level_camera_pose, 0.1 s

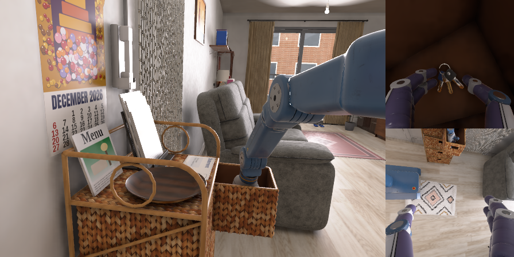R 765 -85 584, -29 91 28, 12 -26 96, 126, tips 0 -75 146, 12 74 147, -12 74 147. L 190 480 854, -2 94 35, 77 24 -59, 49, tips 0 34 146, 12 -32 146, -12 -32 147. Camera 1139, 1 22 98, 100 -3 0
R691479396471591528512474596126t500500500i500500500m500500500 L548620464498594535577524441049t500500500i500500500m500500500

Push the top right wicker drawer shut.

L547618464498594535577524441050t500501500i500499500
